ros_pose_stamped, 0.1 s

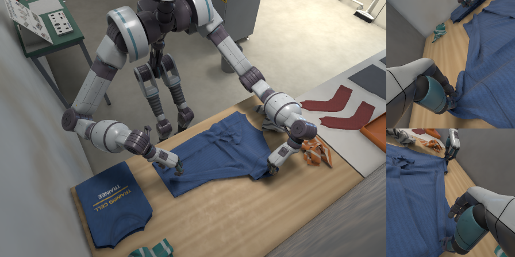R 580 -313 918, 0 0 -100, 78 62 0, 51, tips 21 22 153, 30 93 155, 6 93 155. L 856 114 882, 11 1 -99, -9 100 0, 0, tips 21 -47 154, 29 -65 155, 5 -61 155. Base. Camera 1043 -495 1971, -46 32 -83, 57 82 0
right_pose: {position: {x: 0.5805, y: -0.3132, z: 0.9175}, orientation: {x: 0.435, y: 0.900, z: 0.002, w: 0.001}}
right_gripper: {position: 0.0507}
right_thumb: {thumb_x: 0.0212, thumb_y: 0.0223, thumb_z: 0.1532}
right_index: {index_x: 0.0296, index_y: 0.0934, index_z: 0.1546}
right_middle: {middle_x: 0.0056, middle_y: 0.0932, middle_z: 0.1545}
left_pose: {position: {x: 0.8564, y: 0.1142, z: 0.8825}, orientation: {x: -0.046, y: 0.997, z: 0.005, w: 0.054}}
left_gripper: {position: 0.0000}
left_thumb: {thumb_x: 0.0206, thumb_y: -0.0473, thumb_z: 0.1538}
left_index: {index_x: 0.0294, index_y: -0.0649, index_z: 0.1555}
left_middle: {middle_x: 0.0051, middle_y: -0.0609, middle_z: 0.1547}
base: {forward: 0.0000, left: 0.0000, turn_left: 0.000}

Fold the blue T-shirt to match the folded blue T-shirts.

right_pose: {position: {x: 0.5641, y: -0.3047, z: 0.9005}, orientation: {x: 0.489, y: 0.872, z: 0.002, w: 0.001}}
right_gripper: {position: 0.0510}
right_thumb: {thumb_x: 0.0211, thumb_y: 0.0224, thumb_z: 0.1532}
right_index: {index_x: 0.0296, index_y: 0.0940, index_z: 0.1547}
right_middle: {middle_x: 0.0058, middle_y: 0.0938, middle_z: 0.1542}
left_pose: {position: {x: 0.8565, y: 0.1142, z: 0.8824}, orientation: {x: -0.046, y: 0.997, z: 0.005, w: 0.054}}
left_thumb: {thumb_x: 0.0244, thumb_y: -0.0788, thumb_z: 0.1409}
left_index: {index_x: 0.0286, index_y: -0.0423, index_z: 0.1455}
left_middle: {middle_x: 0.0068, middle_y: -0.0514, middle_z: 0.1493}
base: {forward: 0.0001, left: 0.0000, turn_left: 0.000}
